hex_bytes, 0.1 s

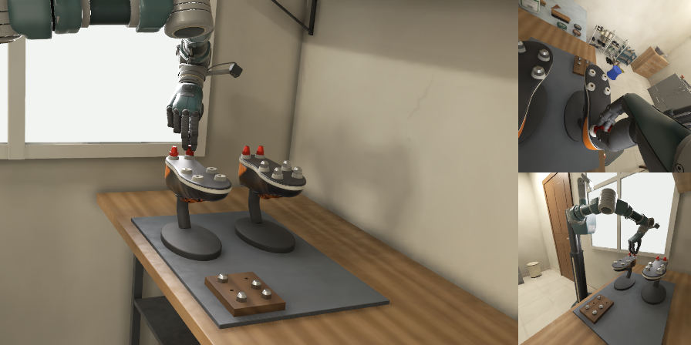R -129 319 1453, 1 100 1, -4 1 -100, 4, tips 15 36 124, 24 54 125, 6 56 125, -10 42 56, -22 42 51. Base. Camera 533, 2 25 97, 100 -10 0

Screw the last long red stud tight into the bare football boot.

80080080080281FAA6FFF800800800800800800800800800800800800800800800800800800
